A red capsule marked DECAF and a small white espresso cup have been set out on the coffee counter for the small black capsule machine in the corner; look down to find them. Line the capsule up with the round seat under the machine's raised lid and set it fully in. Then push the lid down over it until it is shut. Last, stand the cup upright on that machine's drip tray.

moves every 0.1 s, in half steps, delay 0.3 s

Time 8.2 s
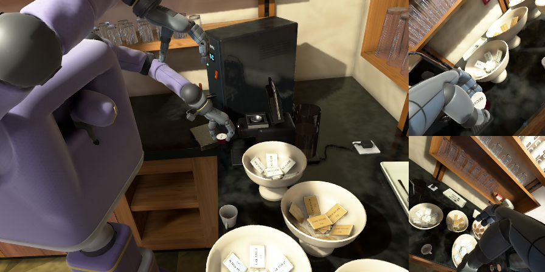C533 R483550414500600500597500478082t517489604i526592607m507592607e438521346 L500652484500600500401500513034t517486606i526436606m507436606e428594544

L562468568500492500500
L568472560501492498500
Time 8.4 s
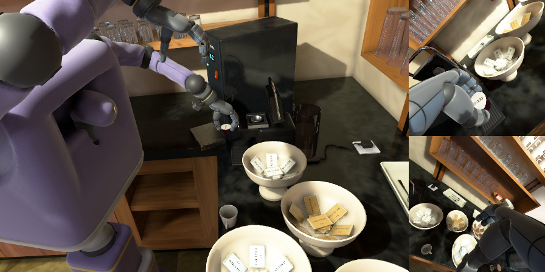C533 R483550414500600500597500478082t517489604i526592607m507592607e438521346 L505648493500600500400500509034t517486606i526436606m507436606e428588547

L568476549501494498500
L556482531502496501500
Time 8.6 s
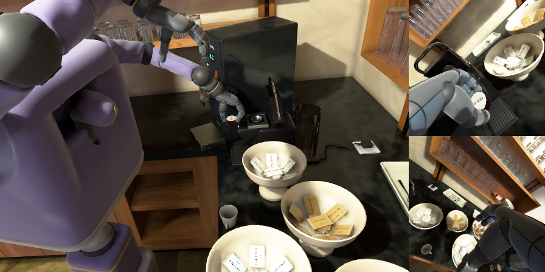C533 R483550414500600500597500478082t517489604i526592607m507592607e438521346 L512644501500600500400500505034t517486606i526436606m507436606e429585547

L539486515
L518492503
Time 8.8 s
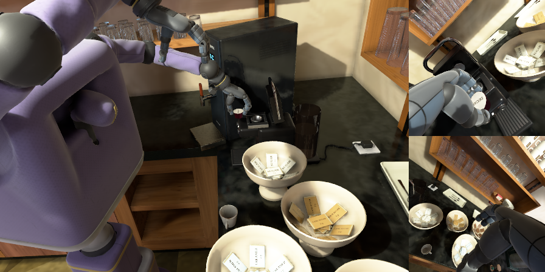C533 R483550414500600500597500478082t517489604i526592607m507592607e438521346 L520641509500600500400500502034t517486606i526436606m507436606e432585546

L503496499501500498500
hold
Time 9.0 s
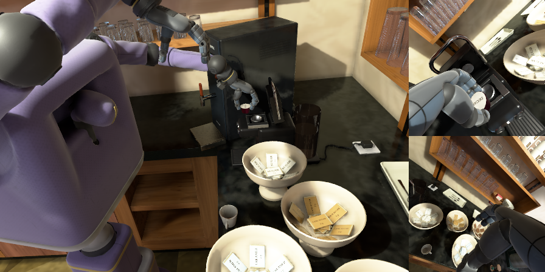C533 R483550414500600500597500478082t517489604i526592607m507592607e438521346 L527639513500600500400500501034t517486606i526436606m507436606e435587544

L496496498
L501498498
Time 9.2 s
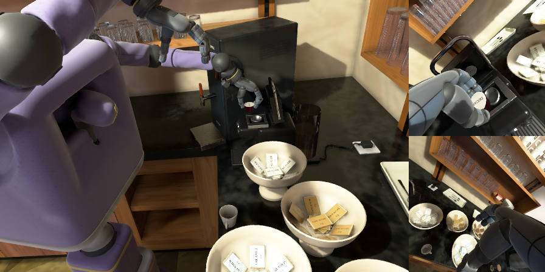C533 R483550414500600500597500478082t517489604i526592607m507592607e438521346 L530638513499600500400499501034t517486606i526436606m507436606e437588542

L514506488
L526516481
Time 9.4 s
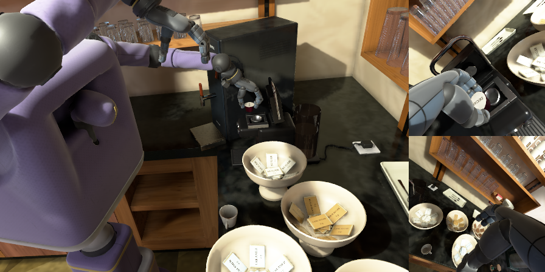C533 R483550414500600500597500478082t517489604i526592607m507592607e438521346 L530639513500600500400500501034t517486606i526436606m507436606e437588542

L528528480500498500500
L522536484
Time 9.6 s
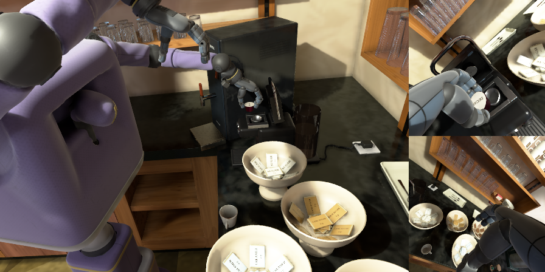C533 R483550414500600500597500478082t517489604i526592607m507592607e438521346 L530639513500600500400500501034t517486606i526436606m507436606e437589542

L510530491
L499520497
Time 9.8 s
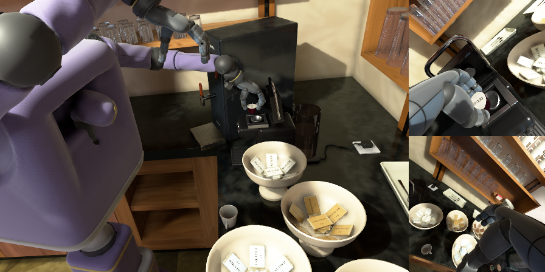C533 R483550414500600500597500478082t517489604i526592607m507592607e438521346 L533641512500600500400500501034t517486606i526436606m507436606e440591539

L496516498
L496512498
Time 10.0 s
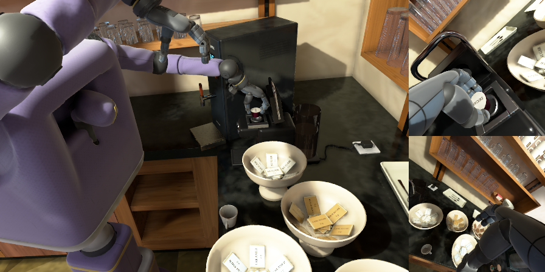C533 R483550414500600500597500478082t517489604i526592607m507592607e438521346 L536645510500600500400500500034t517486606i526436606m507436606e442594535

L496506498
hold
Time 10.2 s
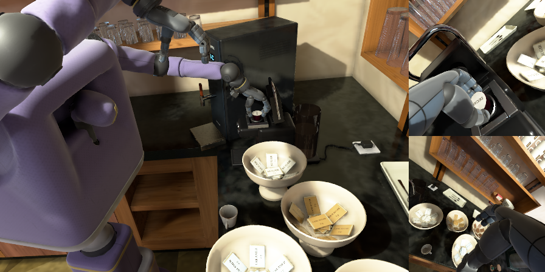C533 R483550414500600500597500478082t517489604i526592607m507592607e438521346 L537648510500600500400500500034t517486606i526436606m507436606e443595534

hold
hold
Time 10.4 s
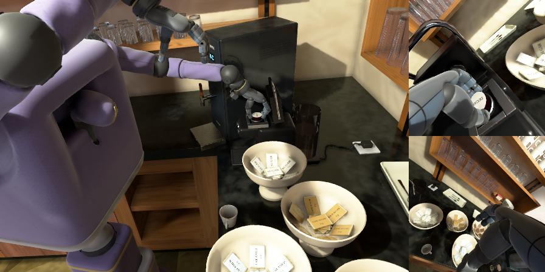C533 R482550414500600500597500478082t517489604i526592607m507592607e438521346 L536650510500600500400500500034t517486606i526436606m507436606e443596534

hold
hold
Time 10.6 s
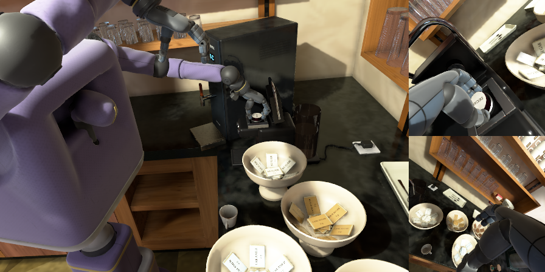C533 R483550414500600500597500478082t517489604i526592607m507592607e438521346 L536650510500600500400500500034t517486606i526436606m507436606e443596534

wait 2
Lt500495500i500504500m500502500
Lt499500500i500501500m500501500
Lt500502500i500498500m500498500
Lt500504500i500496500m500496500
Lt500507500i500492500m500491500
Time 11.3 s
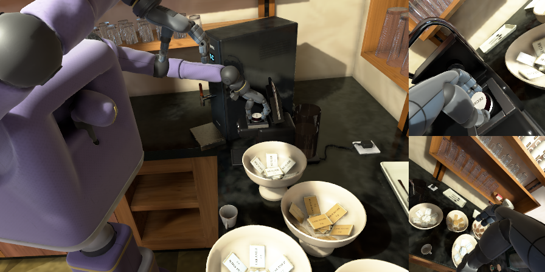C533 R483550414500600500597500478082t517489604i526592607m507592607e438521346 L536650510500600500400500500035t517486606i526436607m507436607e443596534

Lt500505500
Lm500496500
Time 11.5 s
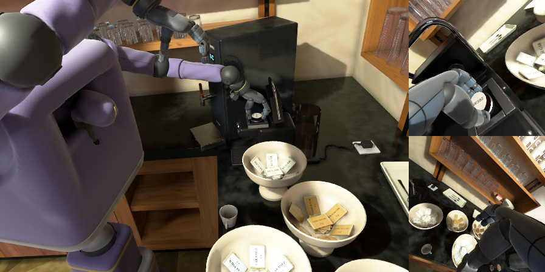C533 R483550414500600500597500478082t517489604i526592607m507592607e438521346 L536650510500600500400500500038t517488606i526434607m507434607e443596534

hold
hold
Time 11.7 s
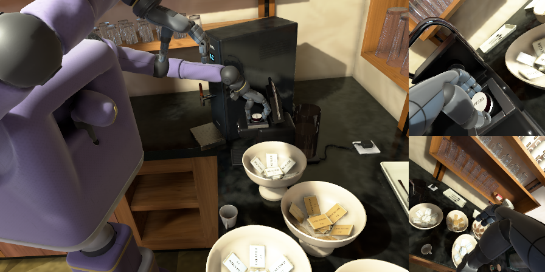C533 R483550414500600500597500478082t517489604i526592607m507592607e438521346 L536650510500600500400500500046t517492606i526430607m507430607e443596534

hold
L494494498
L494492498
L496484498
L496468498
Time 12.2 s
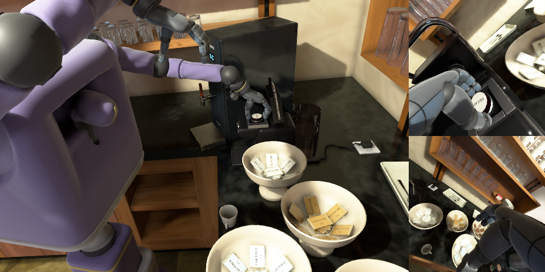C533 R483550414500600500597500478082t517489604i526592607m507592607e438521346 L536650510500600500400500500050t517493606i526427607m507427607e443596534

L484448502500500496500
L464432508500496491500e469458546
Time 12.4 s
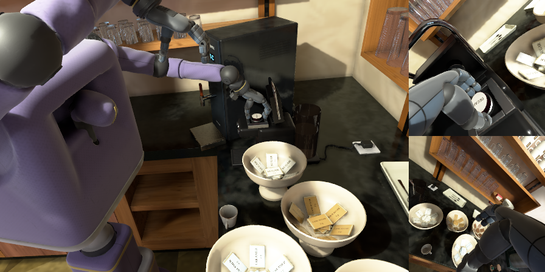C533 R483550414500600500597500478082t517489604i526592607m507592607e438521346 L536649510500600500400500500050t517493606i526427607m507427607e442596534

L452418510500494485500
L456406505501492478500
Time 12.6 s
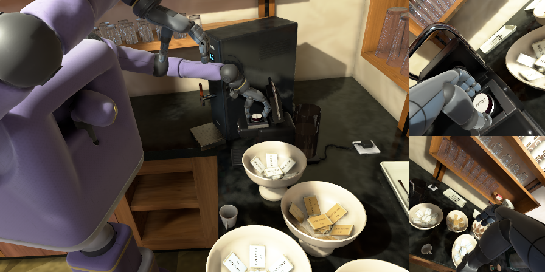C533 R483550414500600500597500478082t517489604i526592607m507592607e438521346 L536647510500600500400500500050t517493606i526427607m507427607e442595535

L474400495501492477500
L498398488501492477500
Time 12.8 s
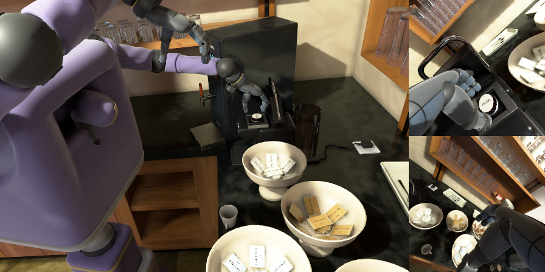C533 R483550414500600500597500478082t517489604i526592607m507592607e438521346 L533640510503600500400503498050t517493606i526427607m507427607e439591540

L528410486501492477500
L556424487501492477500
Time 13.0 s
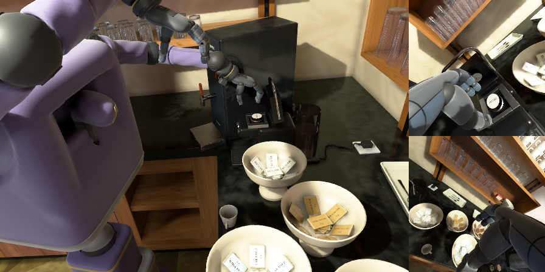C533 R482550414500600500597500478082t517489604i526592607m507592607e438521346 L529630511511599501401511496050t517493606i526427607m507427607e434584546

L572454490501492478500
L577494494501494483500
